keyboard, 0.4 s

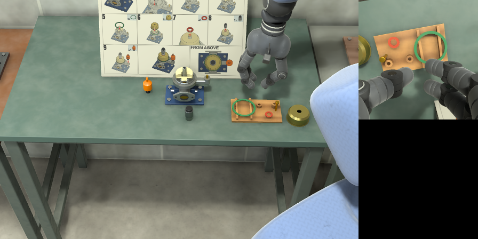R 209 961 992, -8 100 -1, -96 -7 27, 13, tips 0 -18 176, 15 18 177, -15 18 177. Base. Camera 1070, -1 75 66, 100 1 0

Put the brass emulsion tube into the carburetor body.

> d50 f24 s11 j1 x1 thumb 0 -1 0 index 0 -1 1
